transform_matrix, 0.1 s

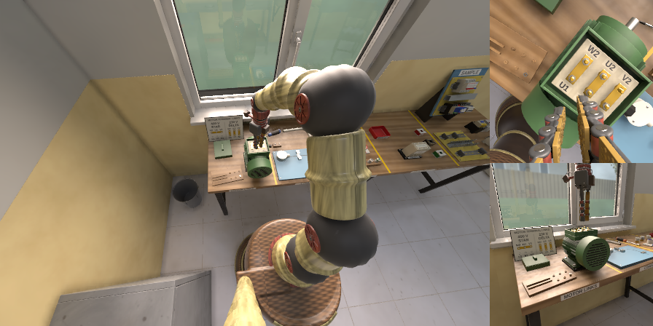R 571 57 250, 0 -1 -100, 67 -75 0, 14. Camera 45 183 951, 51 -6 -86, -11 -99 0
matrix: 0.746 0.666 -0.004 0.571 0.666 -0.746 -0.005 0.057 -0.006 0.002 -1.000 0.250; gripper: 0.014

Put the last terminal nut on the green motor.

matrix: 0.420 0.908 -0.006 0.540 0.908 -0.420 0.000 0.109 -0.002 -0.006 -1.000 0.235
